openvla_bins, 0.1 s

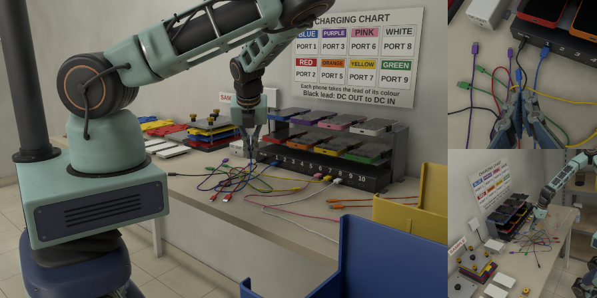R 80 7 1129, 8 74 67, 99 0 -12, 2. Base. Camera 417, -3 -96 -28

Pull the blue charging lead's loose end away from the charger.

113 126 137 129 113 123 0 128 128 128
